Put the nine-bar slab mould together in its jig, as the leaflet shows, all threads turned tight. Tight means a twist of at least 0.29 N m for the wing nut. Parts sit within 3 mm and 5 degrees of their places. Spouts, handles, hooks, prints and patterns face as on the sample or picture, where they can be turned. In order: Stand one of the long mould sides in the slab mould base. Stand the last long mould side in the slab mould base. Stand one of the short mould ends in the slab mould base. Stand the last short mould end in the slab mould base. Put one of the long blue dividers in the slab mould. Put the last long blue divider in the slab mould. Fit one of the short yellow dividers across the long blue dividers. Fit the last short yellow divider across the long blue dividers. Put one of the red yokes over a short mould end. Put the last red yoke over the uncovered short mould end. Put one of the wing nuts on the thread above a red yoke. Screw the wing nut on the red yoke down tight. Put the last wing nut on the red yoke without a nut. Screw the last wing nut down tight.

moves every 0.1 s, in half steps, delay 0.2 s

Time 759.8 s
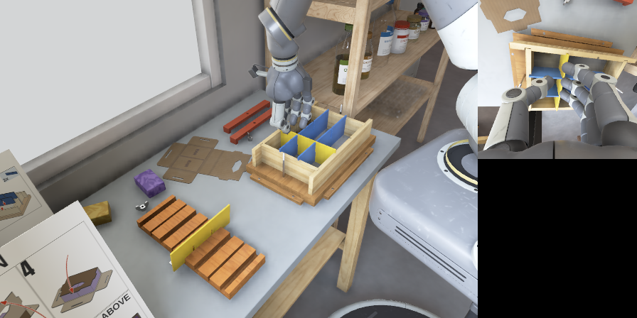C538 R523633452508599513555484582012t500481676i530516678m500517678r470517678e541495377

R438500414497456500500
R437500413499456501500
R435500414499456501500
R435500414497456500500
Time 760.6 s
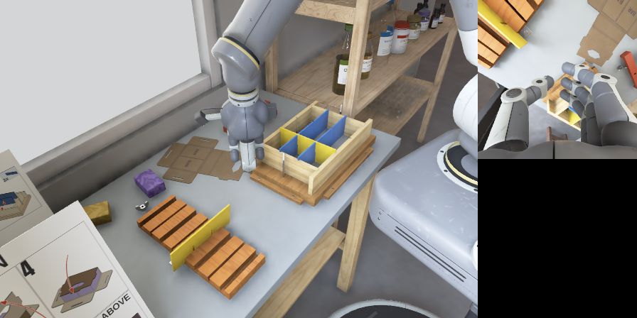C538 R495632414499599514490486599012t500481676i530516678m500517678r470517678e547491362

R435500414497456500500
R437500416497456500500
R437500416497456500500
R437502416499456499500
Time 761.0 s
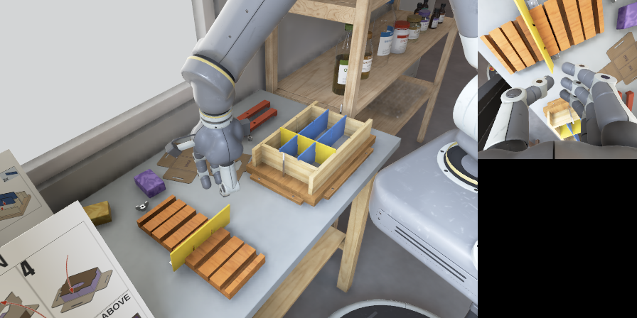C538 R480632395495599511458488590012t500481676i530516678m500517678r470517678e545493357

R441508423499460499500
R460526444497472500500
R477540469497484500500
R490536490
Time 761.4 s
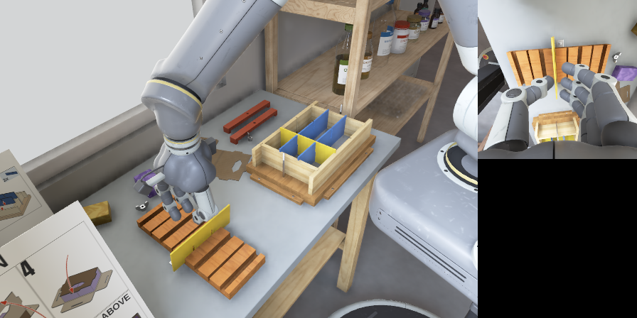C538 R466633377494599508430490571012t500481676i530516678m500517678r470517678e540496353

R499522499499498501500
R503510500
R503504500
R501502501
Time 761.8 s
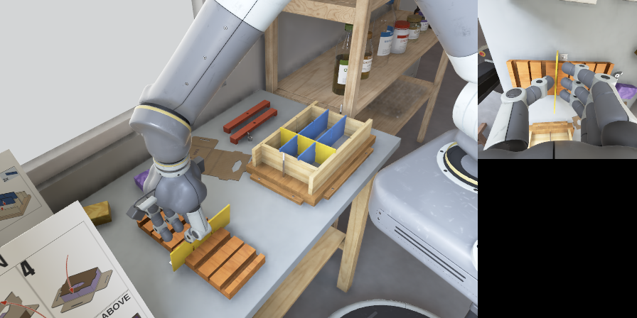C538 R463640372493600507425491566012t500481676i530516678m500517678r470517678e535500353

hold
hold
hold
R499510501
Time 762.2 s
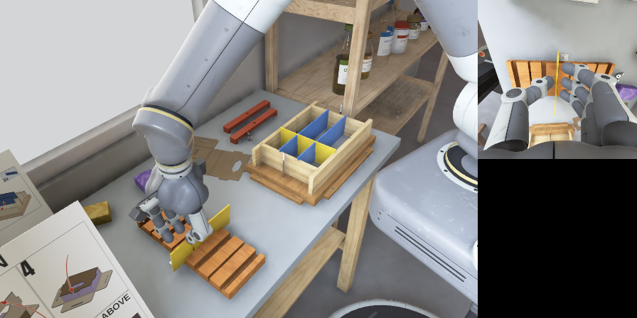C538 R463641372493600506425491566012t500481676i530516678m500517678r470517678e535500353

R497520503
R497526503
R499526501
R500524500
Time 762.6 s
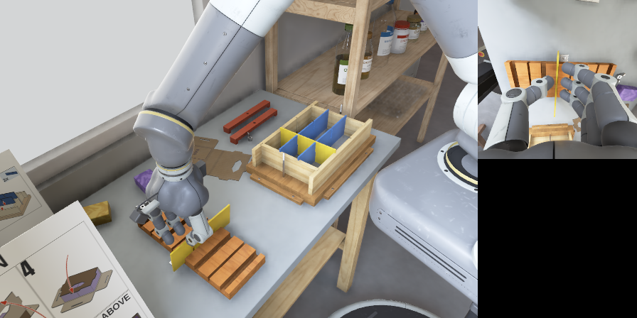C538 R463643373493600506425491565012t500481676i530516678m500517678r470517678e533502353

R500518500
R501510501
hold
R501500499
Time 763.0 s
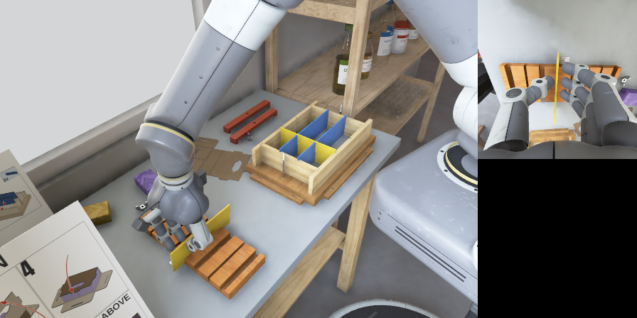C538 R463648373493600506425491566012t500481676i530516678m500517678r470517678e530504353

hold
hold
hold
Rt500505500i500495500m500495500r500494500
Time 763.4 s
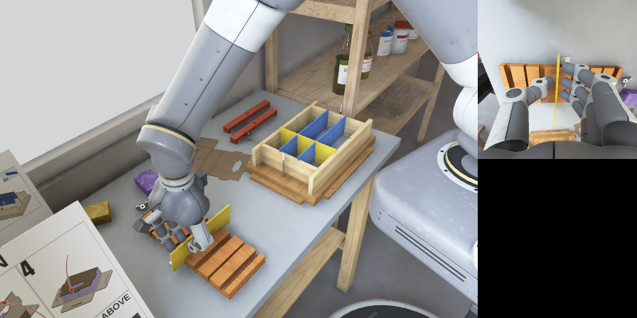C538 R463649373493600506425491566012t500481676i530516678m500517678r470517678e530505354

hold
Rt500505500i500495500m500495500r500494500
Rt500505500i500495500m500495500r500494500
Rt500502500i500495500m500495500
Rt500504498i500498499m500498499r500497498
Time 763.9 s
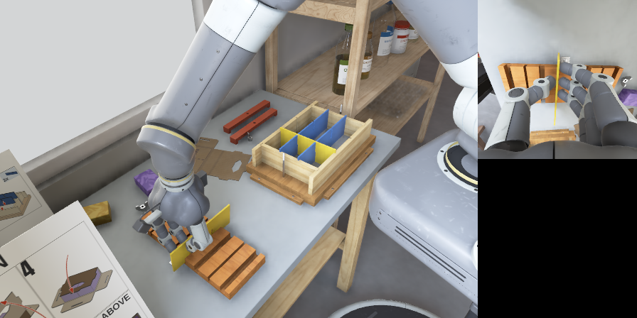C538 R463649373493600506425491566004t500486676i530512678m500512678r470512679e530505354

Rt500511494i500496497m500496497r500494496
Rt500518491i500492496m500493496r500491495
R500494500t500518491i500491496m500491496r500490496
R500482500r500490496
R500466500
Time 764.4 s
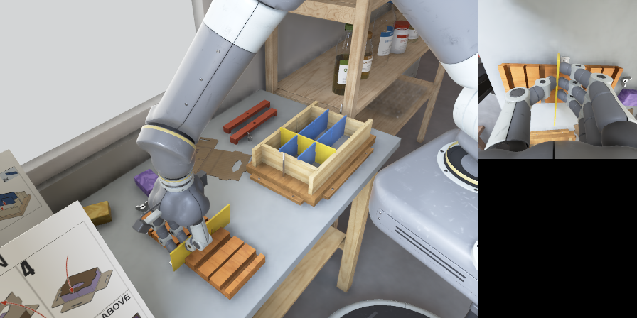C538 R463649373493600506425490566000t500488675i530510678m500510678r470510678e530505354

R503452500
R501438501
R500428503500502500500
R500436500
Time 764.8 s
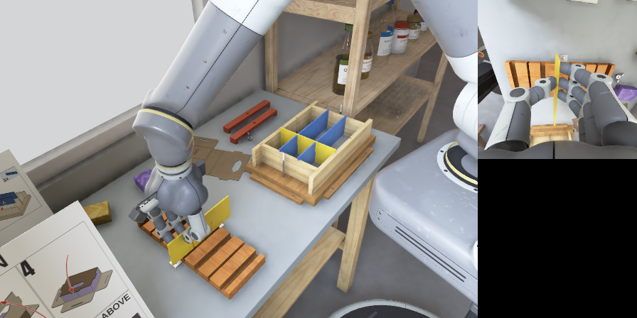C538 R463640373493600506425490566000t500488675i530510678m500510678r470510678e534501354

R501458499
R500478500
R499490501
hold
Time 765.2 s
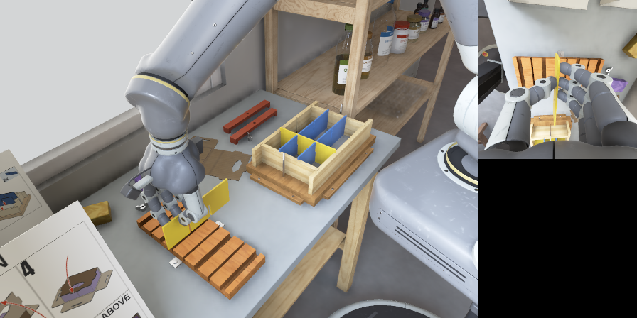C538 R463628373492600506426490566000t500488675i530510678m500510678r470510678e541495354

hold
R500500500
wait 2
R501486501
R506472508500502500500
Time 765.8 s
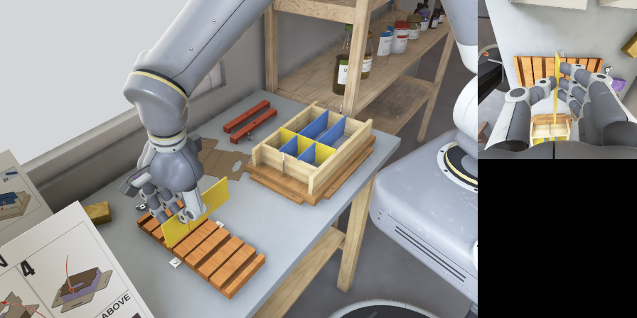C538 R463628373493600506426490566000t500488675i530510678m500510678r470510678e542495354

R524466529500514500500e528484503
R544470555500524500500
R557482573500532500500
R563494584500536497500
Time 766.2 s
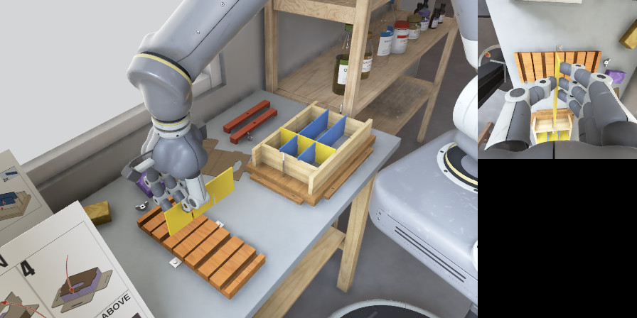C538 R466622377493600507430490571000t500488675i530510678m500510678r470510678e546493355

R566500587500538497500
R567500588501538499500
R569498587500538500500
R567500586500538500500
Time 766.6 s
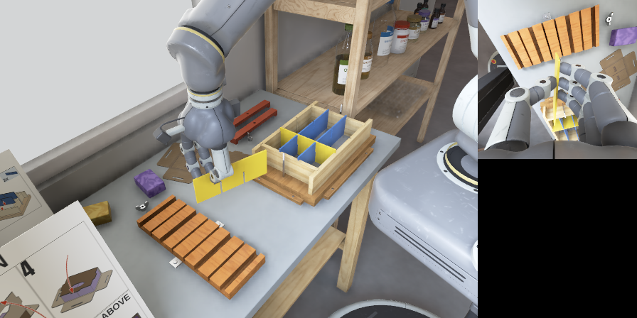C538 R480621396496600508453491588000t500488675i530510678m500510678r470510678e553489360

R566500587501538499500
R566500587500538497500
R566498587500538497500e500500517
R566498587501538499500e496502516
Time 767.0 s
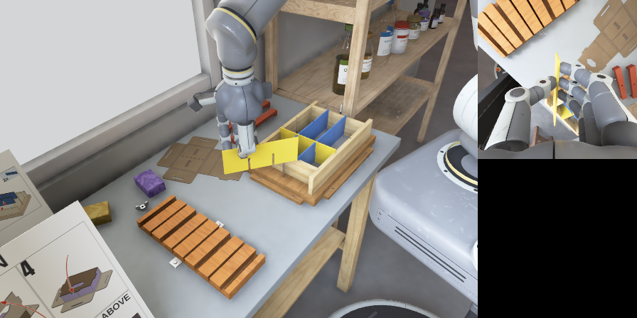C538 R496620415498600509480491598000t500488675i530510678m500510678r470510678e557486365

R566500584501538499500
R566500584500538500500
R567500588500538500500
R567500588501538499500
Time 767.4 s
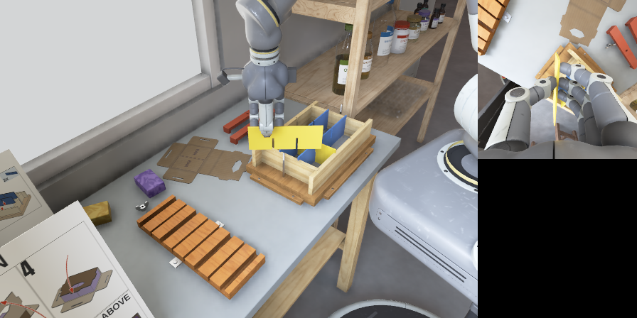C538 R510620434501600508510492599000t500488675i530510678m500510678r470510678e557486370

R566500587501538499500
R566500587501538499500
R566500587500538500500
R565500586500538500500
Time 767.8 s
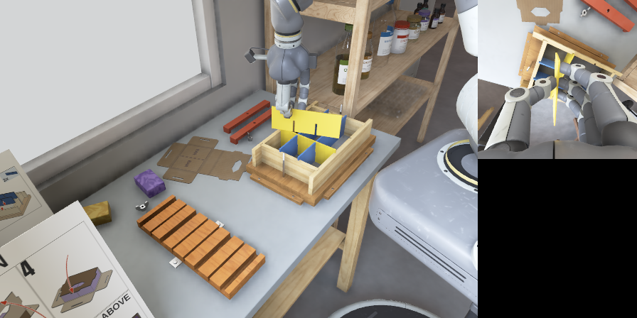C538 R525620454504600507538492592000t500488675i530510678m500510678r470510678e554488378

R559508577501534499500
R549520562501526499500
R527526535500514500500t500516493i500490496e476524530
R509526511500506500500
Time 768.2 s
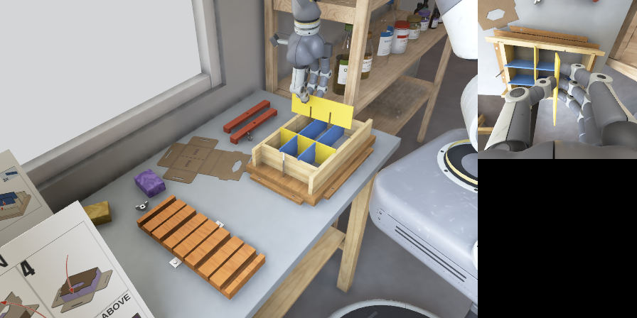C538 R539622471506600506562492578000t500488675i530510678m500510678r470510678e549493388

R500516500
R500506500
hold
hold
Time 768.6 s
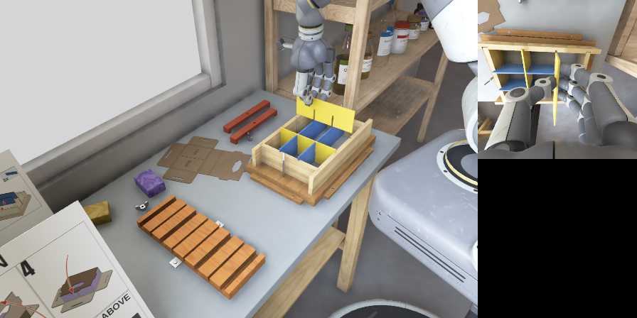C538 R541626474506600505565492575000t500488675i530510678m500510678r470510678e545497393

R499500499
hold
hold
R500502500501500501500
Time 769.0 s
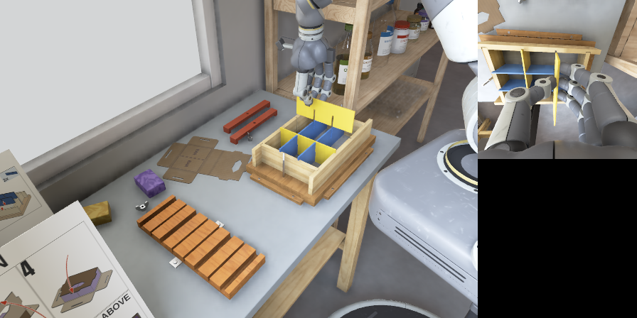C538 R541626474506600505565492575000t500488675i530510678m500510678r470510678e545497393

R499504499503500503500
R499508499
R500510500
R501508501
R501506501499500499500
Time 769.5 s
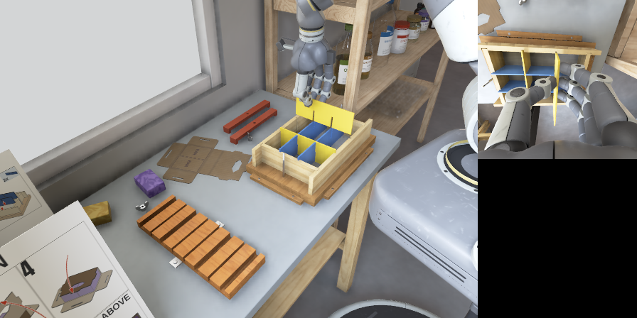C538 R541627474505600507565492575000t500488675i530510678m500510678r470510678e546497393

R500504500
R499504501499500499500
R500506500499500499500
R500508500
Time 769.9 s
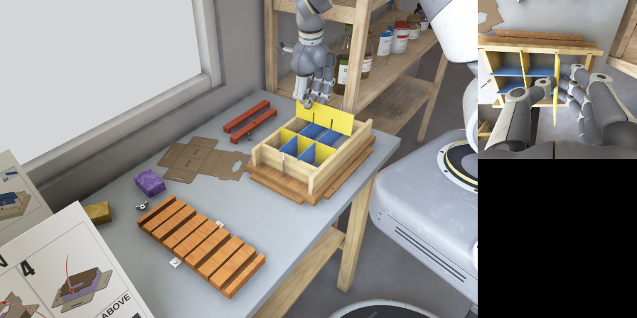C538 R541629475506600506565492575000t500488675i530510678m500510678r470510678e545498394

R499506501
R499504501
R500504500501500501500
R501506499
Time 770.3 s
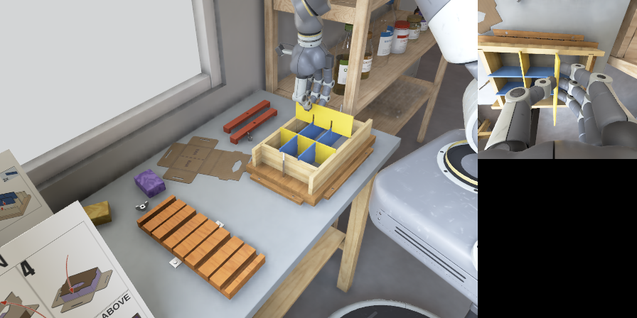C538 R541630475506600505565492575000t500488675i530510678m500510678r470510678e543499395

R503506497501500501500
R501506499501500501500
R501504499
hold
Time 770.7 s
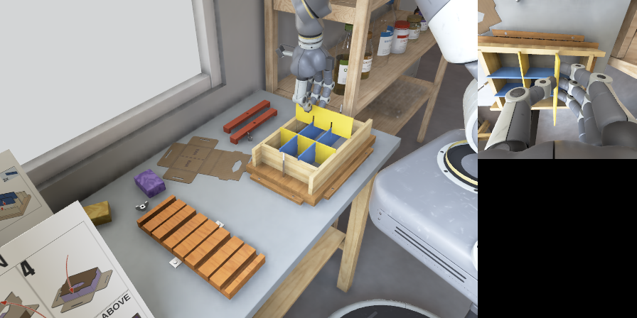C538 R541632475506600506565492575000t500488675i530510678m500510678r470510678e544499395

R500500500
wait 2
R500506500
R500512500
R500514500
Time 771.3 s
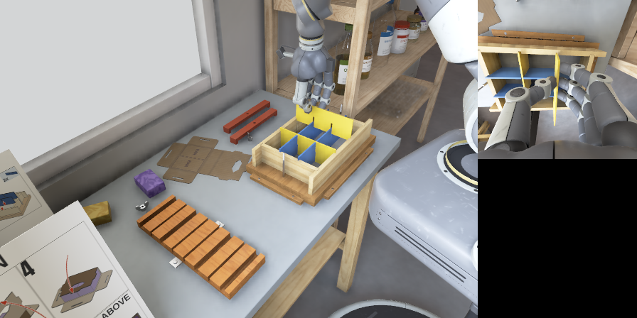C538 R541632474505600507565492575000t500488675i530510678m500510678r470510678e544499395

R500514500
R500512500
R500510500
R500508500
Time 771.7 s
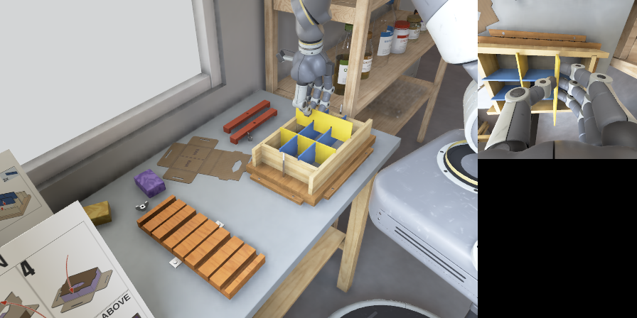C538 R541635474505600507565492575000t500488675i530510678m500510678r470510678e543500397

R500506500
hold
hold
hold
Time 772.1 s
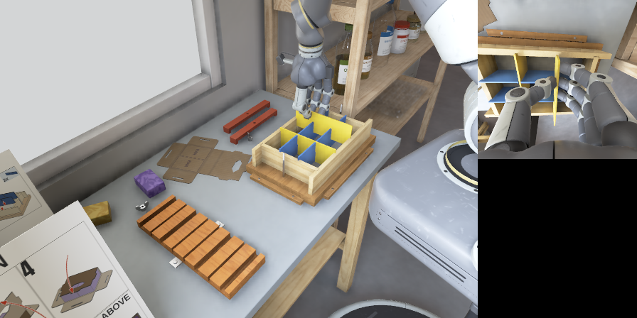C538 R541637475505600507565492575000t500488675i530510678m500510678r470510678e542501398

R500508500
R500518500
R500526500
R500528500
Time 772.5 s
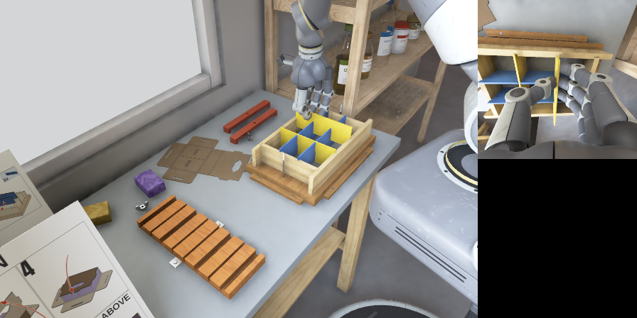C538 R541639474505600507565492575000t500488675i530510678m500510678r470510678e542501398

R501524499
R501516499
R500508500
hold
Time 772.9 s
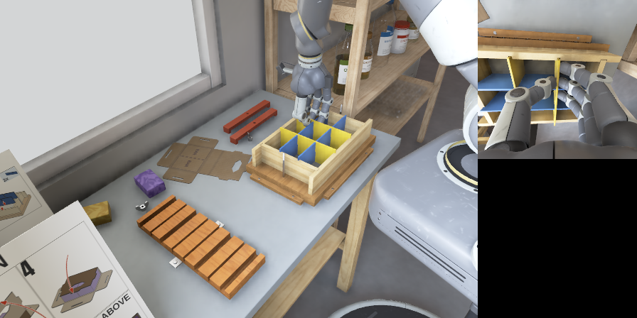C538 R541644474505600506565492575000t500488675i530510678m500510678r470510678e540504401

hold
Rt500512495i500492497m500494498r500492497
R500496500t500504498i500497499m500498499r500497499
Rt500499500i500501500m500501500r500501500
R500494500t500498500i500502500m500502500r500502500
R500486500t500497500i500503500m500503500r500503500
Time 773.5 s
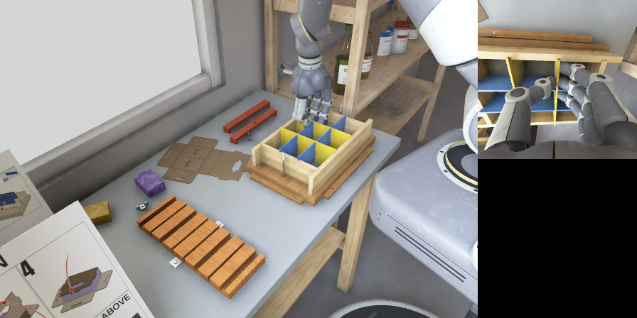C538 R541644474505600507565492575000t500488675i530510678m500510678r470510678e540504401

R500476500t500496500i500504500m500504500r500504500
R500470500t500494500i500505500m500505500r500506500
R500472500m500504500
R500482500i500503500m500503500
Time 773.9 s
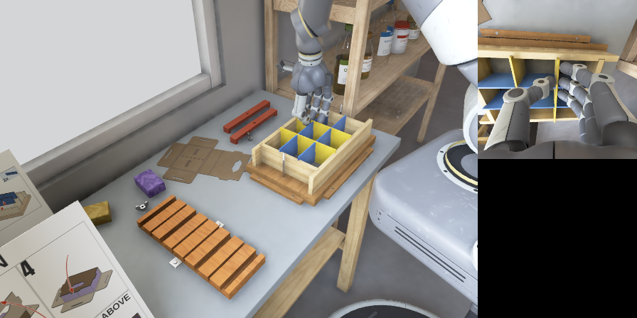C538 R541641474505600507565492575006t500485675i530514678m500514678r470513678e541503400

hold
hold
hold
R497488503500496500500t500491500i500509500m500509500r500509500
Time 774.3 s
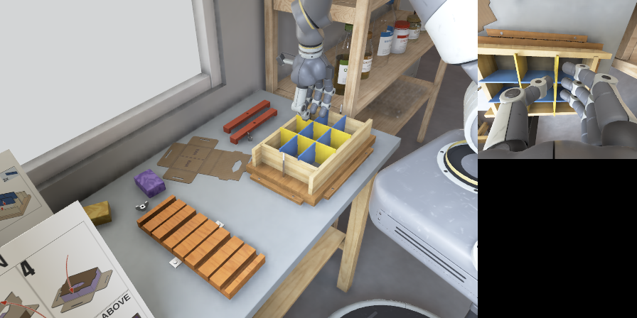C538 R541637474505600507565492575015t500480676i530518678m500518678r470518678e542501398

R490476510500490500500i500510500m500510500r500510500
R468474530500468500500t500492500i500508500m500508500
R444482552499446501500
R431492567497432500500
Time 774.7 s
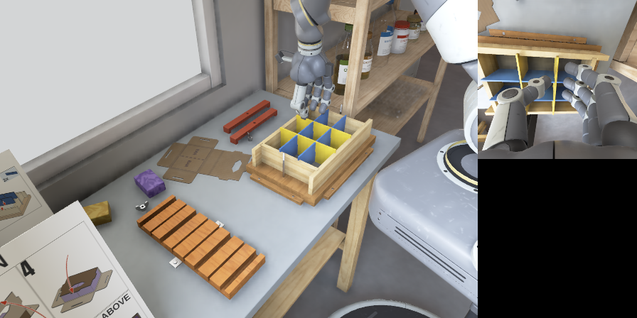C538 R540635475505600507563492577027t500474676i530524678m500524678r470524678e543500397

R426498573497426500500
R423500573499424501500
R423500573499422501500
R423500573499422501500
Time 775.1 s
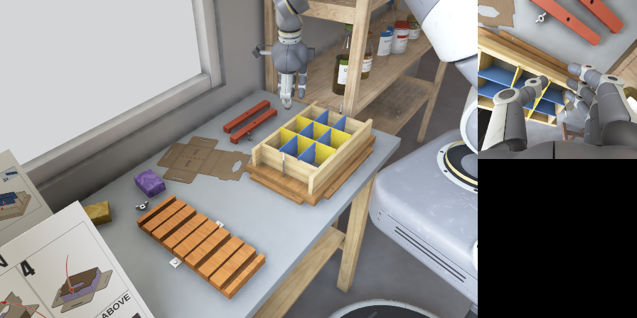C538 R526632489502600507519493598034t500471676i530528678m500528678r470528678e543505407

R423502573499424501500
R423504573499424501500
R427512569500428500500
R448544550501448501500
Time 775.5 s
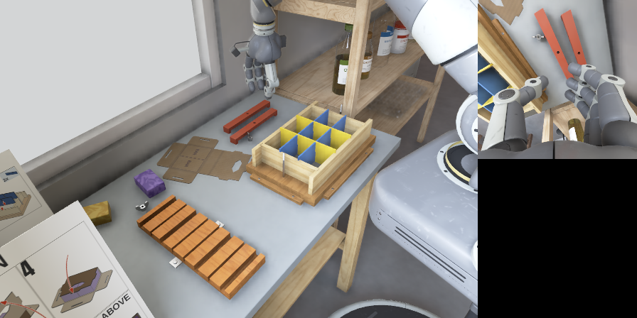C538 R509632505498600504460495592034t500470676i530528678m500528678r470528678e542516421

R471580527501470501500e483570537
R489586511501488501500e483556523
R496572504
R500546500501500501500
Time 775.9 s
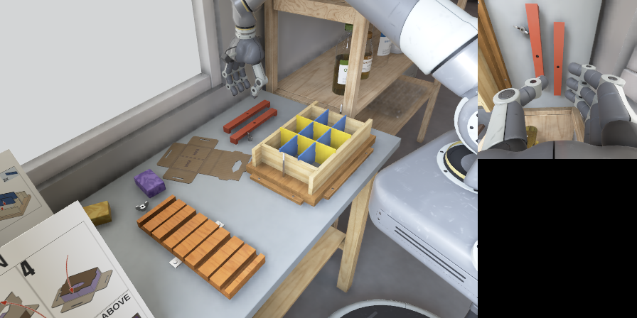C538 R497642516498600502427497568034t500470676i530528678m500528678r470528678e540534434

R501526499
R501514499
R501508499
R500502500
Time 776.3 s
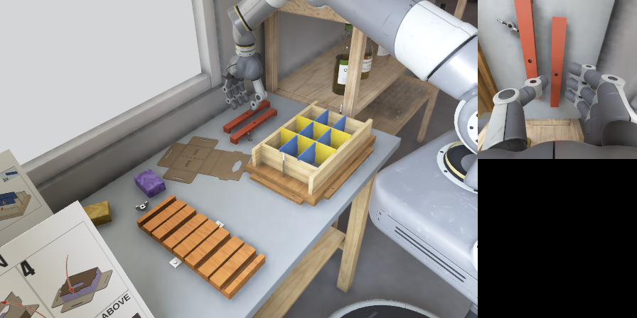C538 R497653517497600503426496567034t500470676i530528678m500528678r470528678e538540436

hold
hold
R500508500
R500518500
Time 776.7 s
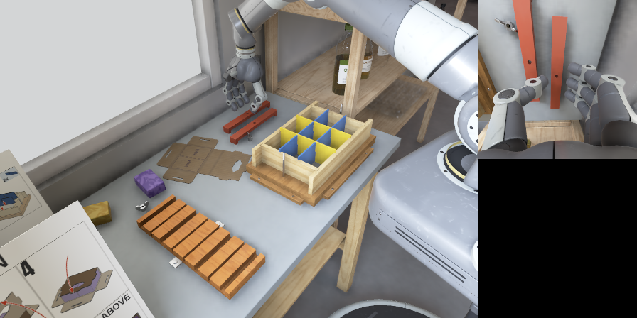C538 R496654517497600503426496567034t500470676i530528678m500528678r470528678e538540436

R500524500
R500524500
R500520500
R500516500
